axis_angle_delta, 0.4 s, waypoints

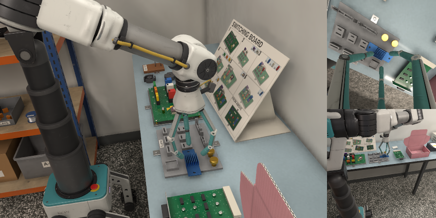R 493 -429 52, 0 0 -100, 1 -100 0, 56, tips 0 -34 200, 29 17 200, -30 17 199. Base. Camera 388 -1090 616, 5 84 -53, 99 -12 -9

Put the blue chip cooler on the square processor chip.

position: 0.1 -0.5 -1.4; rotation: -0.92 -0.37 0.10 0.7; gripper: 5.5; thumb: 0.0 0.0 0.0; index: 0.0 0.0 0.0; middle: 0.0 0.0 0.0
base: 0.0 0.0 0.0
